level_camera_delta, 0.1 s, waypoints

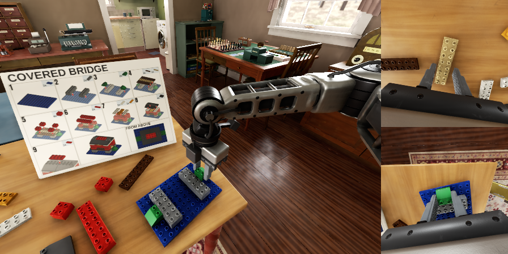R 33 366 271, 0 100 -1, 67 0 -74, 30. L -633 366 71, 1 100 0, 95 -1 31, 38. Base. Camera 406, 0 62 79, 100 0 0

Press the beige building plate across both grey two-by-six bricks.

R500503500500500500470 L499503501500501501500 B500500500
